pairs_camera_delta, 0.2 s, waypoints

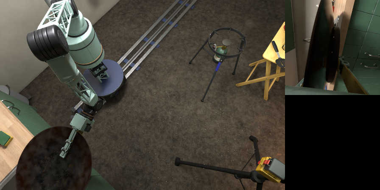R -458 347 1037, -45 88 -17, 18 27 95, 19. Base. Camera 1981, -10 -40 -91

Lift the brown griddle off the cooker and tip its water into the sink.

position x=-5 y=+12 z=+2 rotation rx=-3.4 ry=-1.6 rz=+1.4 grip=-19 | base forward=+0 left=+0 turn_left=+0.0
